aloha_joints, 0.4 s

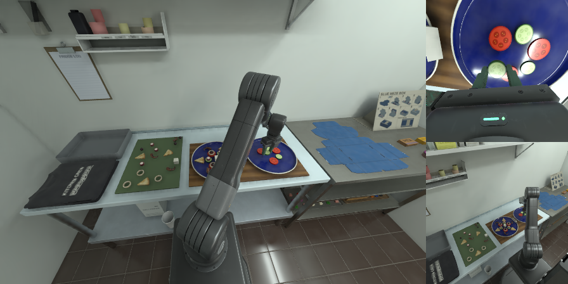R joints 38 54 70 0 56 -54, 484 -419 80, 0 0 -100, 27 -96 0, 41. Torso joints 520. Base. Head -7 42. Camera -85 -12 718, 74 -9 -67, -12 -99 0
[0.668, 0.937, 1.218, -0.002, 0.981, -0.936, 0.38, 0.520, 0.000, 0.000, 0.000, -0.120, 0.733]

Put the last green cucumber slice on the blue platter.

[0.667, 0.987, 1.225, -0.002, 0.923, -0.936, 0.36, 0.520, 0.000, 0.000, 0.000, -0.118, 0.733]
